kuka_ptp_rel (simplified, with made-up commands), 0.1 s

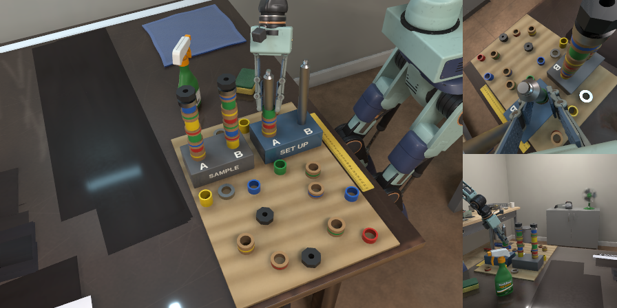R joints 40 38 48 115 -3 26 -65, 524 108 169, 20 43 -88, 91 -42 0, 31. Torso joints 381. Camera 767 851 834, -12 -67 -74, -96 26 -8

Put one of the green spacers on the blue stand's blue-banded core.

PTP_REL {A1 0.15, A2 -0.05, A3 0.13, A4 0.08, A5 0.06, A6 -0.02, A7 -0.05}
GRIP(59.5)
